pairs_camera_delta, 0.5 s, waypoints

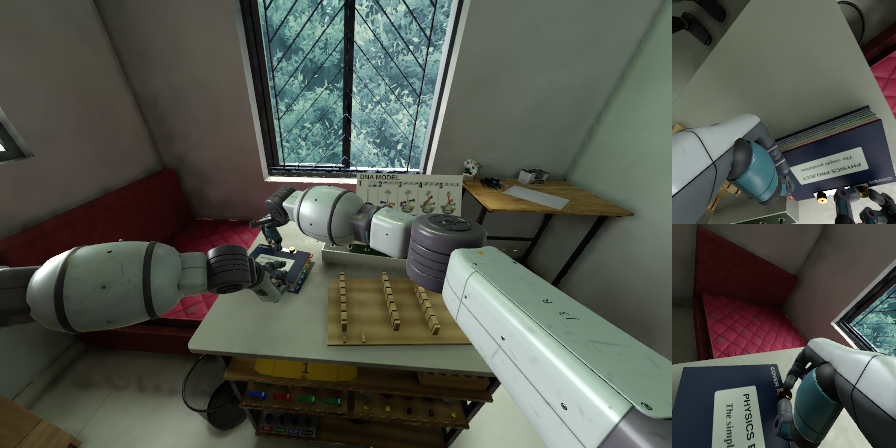R -235 85 846, 1 85 53, -59 -42 69, 6, tips 24 39 134, 26 77 136, 9 54 89. L -168 145 706, 25 -28 93, -19 -95 -24, 0, tips 22 -43 153, 24 -72 155, 9 -54 93. Base. Head 0 32. Camera 573, 0 -85 -53

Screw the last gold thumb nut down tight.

R: position x=+1 y=+1 z=+1 rotation rx=-0.4 ry=+12.3 rz=+8.1 grip=-6 thumb thumb_x=+3 thumb_y=+21 thumb_z=-10 index index_x=+3 index_y=-18 index_z=-10 middle middle_x=+0 middle_y=+1 middle_z=-4 | L: position x=-1 y=+7 z=+4 rotation rx=+0.0 ry=-0.1 rz=+0.0 grip=+8 thumb thumb_x=+0 thumb_y=+0 thumb_z=+0 index index_x=-2 index_y=-18 index_z=+2 middle middle_x=+0 middle_y=+0 middle_z=+0 | base forward=+0 left=+0 turn_left=+0.0 | head pan=-0.1 tilt=+0.2
